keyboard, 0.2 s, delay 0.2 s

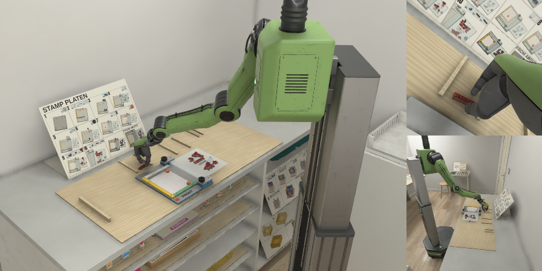R -228 1041 1632, 1 100 1, -76 0 65, 8, tips 15 30 124, 15 63 125, 6 44 74, -10 40 66. Base. Camera 1067, 1 49 87, 100 -2 0

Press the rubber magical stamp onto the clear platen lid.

> r14 i1 x1
